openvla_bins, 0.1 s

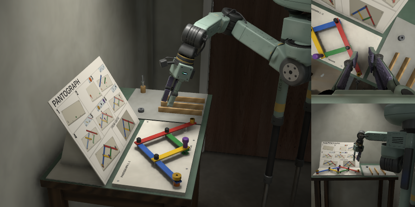R 51 -14 1407, -33 89 32, -22 -40 89, 29. Base. Camera 706, 0 -91 -42

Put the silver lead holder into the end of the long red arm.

122 119 144 128 135 131 61 128 128 128
